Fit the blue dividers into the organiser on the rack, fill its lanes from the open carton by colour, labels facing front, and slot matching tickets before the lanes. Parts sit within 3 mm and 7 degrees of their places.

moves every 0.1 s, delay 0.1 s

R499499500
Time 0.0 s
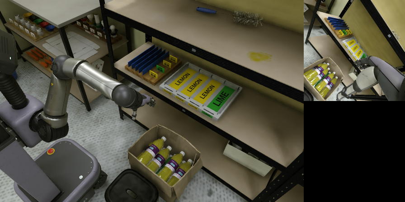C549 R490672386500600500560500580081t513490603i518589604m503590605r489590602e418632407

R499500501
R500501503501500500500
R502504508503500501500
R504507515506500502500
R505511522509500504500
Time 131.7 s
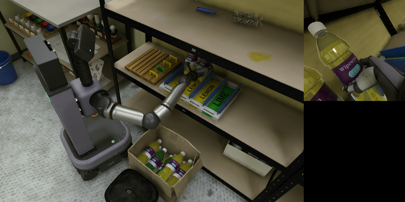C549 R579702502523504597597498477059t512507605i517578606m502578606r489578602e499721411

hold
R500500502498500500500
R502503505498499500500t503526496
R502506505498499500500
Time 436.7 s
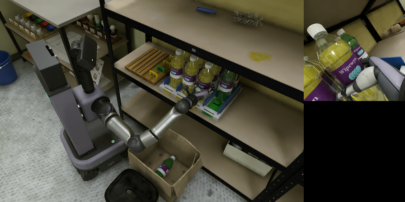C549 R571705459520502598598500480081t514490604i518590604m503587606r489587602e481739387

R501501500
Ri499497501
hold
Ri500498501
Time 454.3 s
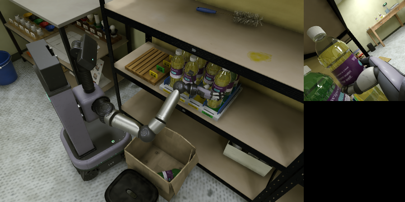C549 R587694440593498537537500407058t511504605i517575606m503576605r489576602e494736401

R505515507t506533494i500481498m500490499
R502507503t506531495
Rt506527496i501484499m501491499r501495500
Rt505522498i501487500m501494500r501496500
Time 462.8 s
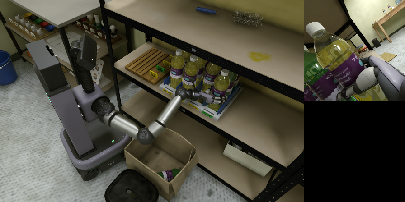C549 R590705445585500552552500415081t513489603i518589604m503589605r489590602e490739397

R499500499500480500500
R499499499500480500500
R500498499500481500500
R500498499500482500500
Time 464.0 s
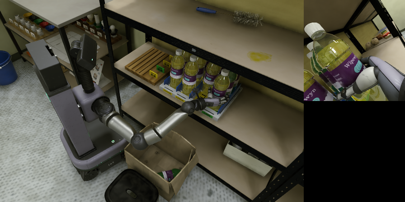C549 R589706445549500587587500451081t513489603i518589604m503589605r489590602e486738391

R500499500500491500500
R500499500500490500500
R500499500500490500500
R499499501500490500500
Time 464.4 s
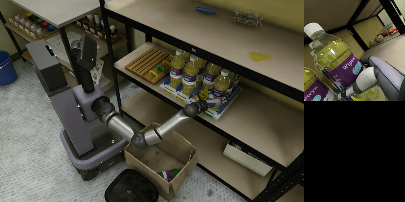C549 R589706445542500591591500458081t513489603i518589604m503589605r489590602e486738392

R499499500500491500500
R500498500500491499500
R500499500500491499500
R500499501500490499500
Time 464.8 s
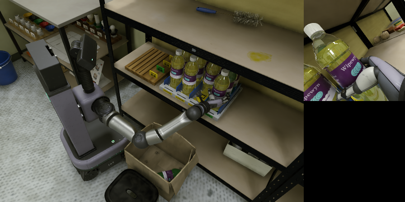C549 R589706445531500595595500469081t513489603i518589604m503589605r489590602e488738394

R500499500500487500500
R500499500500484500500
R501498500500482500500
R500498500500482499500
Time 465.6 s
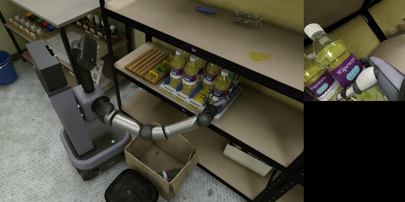C549 R589705445503500600600500497081t513489603i518589604m503589605r489590602e495737404

hold
hold
Rt500512502i500488502m500493500r500493500
R500499501t500517502i500483502m500488500r500488500
Rt500515501m500488500r500489500
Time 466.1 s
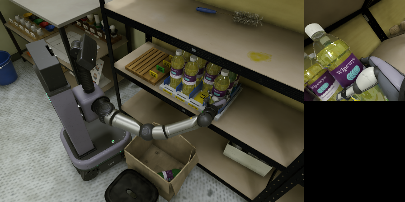C549 R588705445502499600600500498081t513491603i518587604m503588605r489589602e495737404

Rt499500500i500501500r500493500
Rt500511501i500497501m500501500
Rt501524500i500489501m500499500
R499499501t502535498i499482500m500495500r500497500
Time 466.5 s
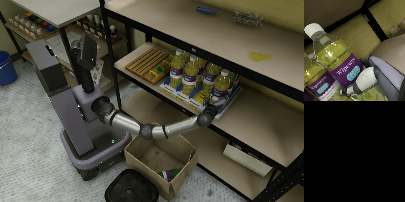C549 R588705446502500600600500498065t513501605i518578606m503578605r489578602e495736404

Rt502532497r500496500
Rt502532496i499480499m500492500r500495500
R500498500m500492499r501494500
R499492500t502528496r501494500
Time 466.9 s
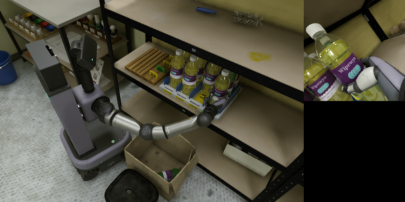C549 R588705446502500600600500498057t513506605i517576606m503576606r489577602e495737404

R498485499i500481499r501493500
R496475497499500500500
R493464494499501499500
R491458492498502499500
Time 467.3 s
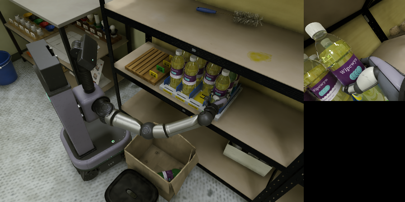C549 R589702445502500600600500498056t510506605i517575605m503576605r489577602e496735405

R490454490497502500500
R487454492497503500500t506528496r500494500
R482457496497503500500
R480469503498504499500
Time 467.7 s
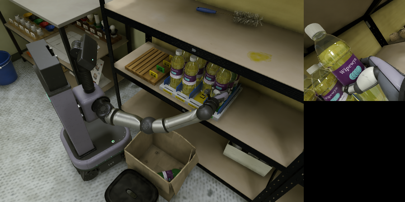C549 R585687442505503600600500495056t511507605i517575605m503576605r489577602e496726408

R478482509
R478492514500503500500
R477496517500503500500
R471497522500504500500
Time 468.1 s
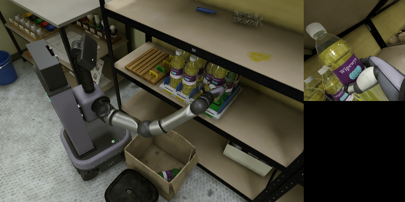C549 R579684445509504600600500491056t511507605i517575605m503576605r489577602e492729401

R466498526500504499500
R469506527500504499500t506528496
R476515525
R488526520
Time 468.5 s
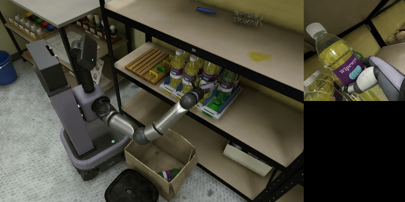C549 R571685452514504599599500486056t512507605i517575605m503576605r489577602e488732395

R497532515
R503533511
R506529508
R505518505
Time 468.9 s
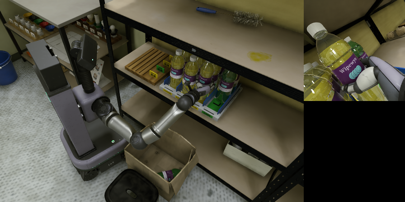C549 R571697458514504599599500486056t512506605i517575605m503576605r489576602e484736390

R502508503
hold
hold
hold
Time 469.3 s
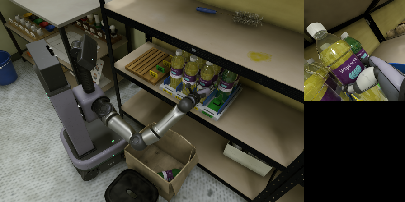C549 R571699458514504599599500486056t512506605i517575605m503576605r489576602e484737390

hold
hold
R498496500
hold
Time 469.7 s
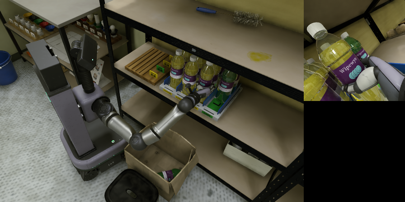C549 R571699458514504599599500486056t512506605i517575605m503576605r489576602e484737390

hold
R498500502500501500500
R498504504500501501500
R498509504
R499510503500501500500
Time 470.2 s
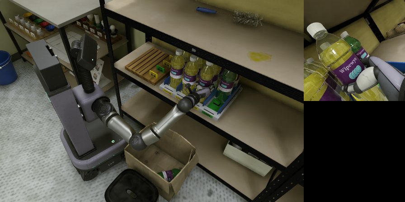C549 R571701459515504599599501485056t512506605i517575605m503576605r489576602e483737389

R499510501
R499509501t504521498i501487500m500495500r500495500
R499505500500500500500t501507500i500495500m500498500r500498500
R498500501t500499500i500501500m500501500r500501500
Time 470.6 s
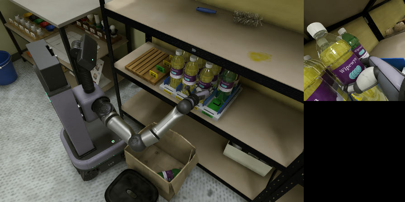C549 R571705459515503599599501485057t512506605i517575605m503576605r489576602e482738388

Rt500498500i500502500m500502500r500502500
R499498501500500500500t501498500i500503500m500504500r500504500
Rt501498500i500503500m500504500r500504500
Rt502489499i501507500m501510500r501508500
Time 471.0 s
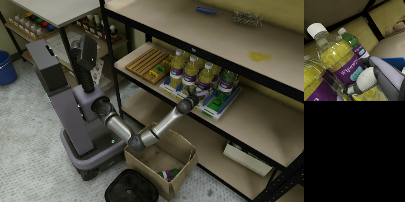C549 R571704459515503599599501485066t511501604i516580605m502580605r488581602e482738388

Rt502488499i501507500m501507500
Ri501507499
Rt500498500i501502500
hold
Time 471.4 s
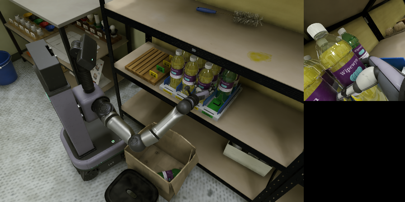C549 R571705459515503599599501485081t513491604i518588605m503587605r489587602e482738388

R499499501i500498501
hold
R499500501
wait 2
Ri500499500
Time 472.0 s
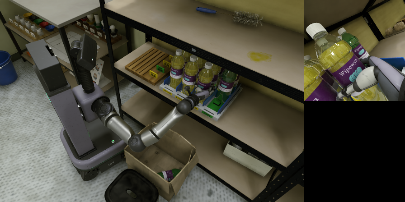C549 R571705459515503599599501485081t513492604i518586605m503587605r489587602e482738388

hold
Rt500501500
hold
Rt500503501m500499500r500496500
R499502500502500499500t500507502i500499500m500498500r500495500
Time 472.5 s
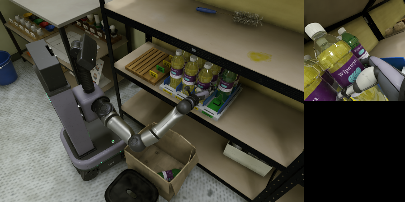C549 R571705459515503599599501485080t513492604i518584606m503586605r489586602e482738388

R498504500503500499500t500513503i500496501m500496500
Rt500525503i499490502m500493501
R499504501t500532502i499484503m500492501
R500503501i499483502m500493500
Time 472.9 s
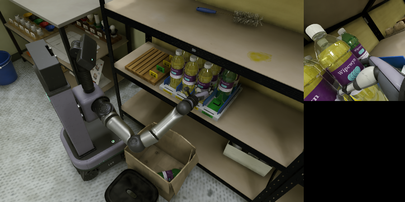C549 R571705460515500599599500485069t514500606i519583606m503580606r489582602e482738387

Rt498527499i499479501m500493499r500496500
Rt498526499i498479501m500494499
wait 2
R501502500
R501498500t497523499m500494500
R501495500
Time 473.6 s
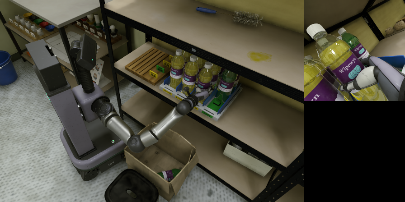C549 R571705460515500599599500485060t515505606i518578607m503577605r489579602e482738387

R501492500497500501500
R501490499496501501500
R500491499496501500500
Rm501494500r501495500
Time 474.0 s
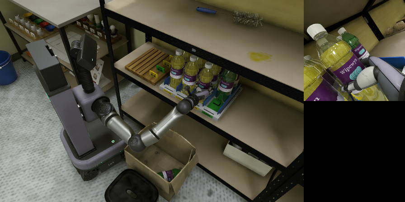C549 R571704460515504599599501485060t511505606i516578606m503577606r489579602e483738389

hold
hold
Rt505522500i501484501r500495500
hold
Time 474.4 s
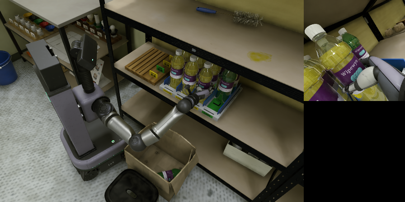C549 R571704459516505599599501484060t508505606i516578607m503577606r490579602e483738389

R499495500501500501500t507523500
R500495500502500503500
R500496500502500504500r500497501
R500499500t507522500i500486501
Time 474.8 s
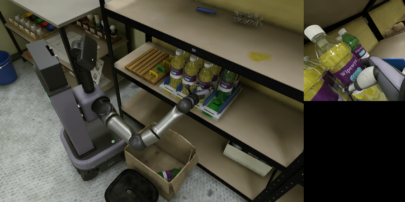C549 R572703459516504599599503484060t509504606i517577607m503577606r489578602e483737389

R499500500t503511501i500493501m500498500r500499500
Rt499500500i500500501m500501500r500500499
Rt499498500i500501500m500502500r500502499
Rt501498500i501501500m500503500r500503500
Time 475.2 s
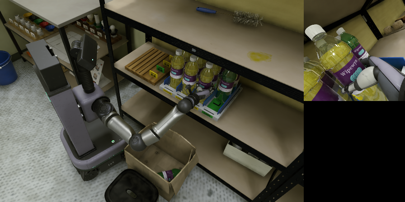C549 R572704459516503599599505484063t508503606i516580607m503577606r489579602e483737389

R499498501t503500500m500503500r500503500
Rt503503501
Rt504504501
Rt504505502
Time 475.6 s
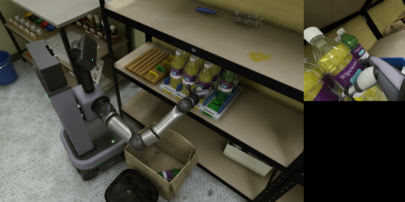C549 R572703459516503599599505484072t506497604i517582606m503581606r489582602e483737389

hold
R499498501t504506502
Rt504508502i501497501
R500498500t506503502i501501500m500509500r500508500
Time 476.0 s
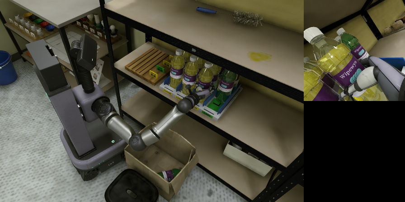C549 R572703459516503599599505484073t507496605i517583606m503581606r489582602e483737389

R501499499t508500501i501504499
Rt509497499i501505498
Rt507495499i501504498
Rt503494498i501504498
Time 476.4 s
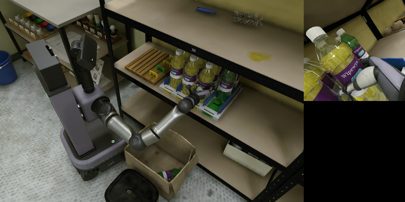C549 R572703459516503599599505484080t515495605i517587605m503589606r489590602e483737389

Rt498495499
Rt496498499i501505498
hold
hold
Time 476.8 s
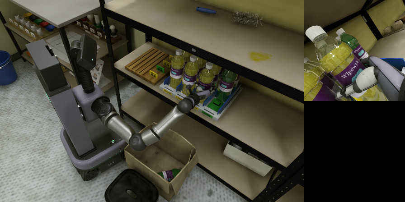C549 R572703459516503599599505484081t514490603i518588605m503590606r489590602e483737389

Rt499499500
hold
Ri500503498
Ri499501499
R499502500500498499500
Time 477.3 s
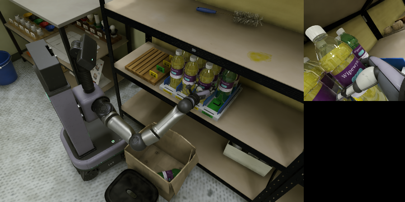C549 R572703459516503599599505484081t513489603i518589604m503590606r489590602e483737389

R499504500501496498500i499501500
R500506500502494496500
R500506500502494496500t500503501i500500501m501497499r500495500
R500504500t500512501i501500500m501488499r500487500
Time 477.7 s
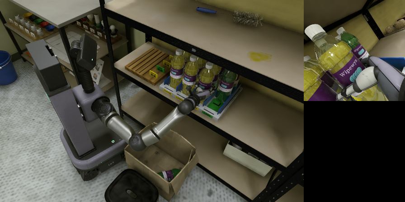C549 R572704459512502599599503488081t513489603i517589604m503590606r489590602e483738389

R500503501501498498500r500487500
Rt500513500m500488500r500488500
Rt500502501i499496501m500501500r500499500
Rt500514502i499489503m500499501r500501500
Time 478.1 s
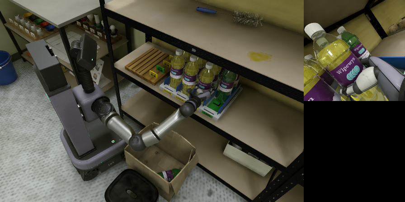C549 R572706459509500600600500491070t513500604i518587605m504578605r489578602e483738389

Rt500527500i499483503m500496500
Rt500533499i499484503m500493500r500500501
Rt501532497i499483502m500492500r501494501
Rm500492499r501494501
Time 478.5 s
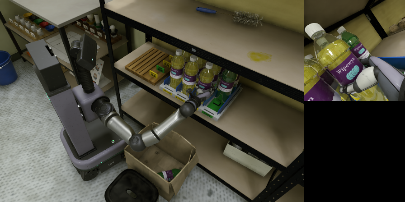C549 R572706459509500600600500491064t513503606i518583606m504578605r489580602e483738389

R500499501i500482501m500491499r500496500
R500496501t500528496i500485501r500496500
R499492500
R497489501498502500500
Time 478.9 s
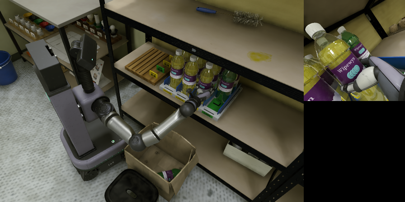C549 R572706459509500600600500491059t513506605i518578607m504576605r489578602e483738389

R495487501496505500500
R494488501496505500500
Rt506526497i501489501r500495500
R498492499
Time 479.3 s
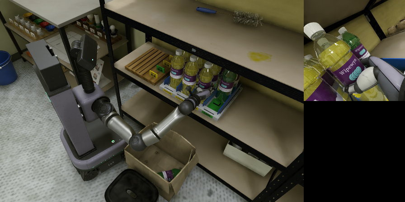C549 R571704459513504599599501487058t509507605i517578607m503577605r489579602e483737389

hold
hold
Rt507526497r501494500
hold
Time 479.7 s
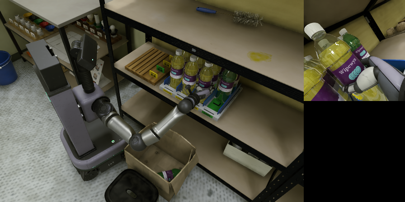C549 R571703459513505599599501487058t510507605i517578607m503577605r489578602e483737389

hold
R498496500
hold
hold
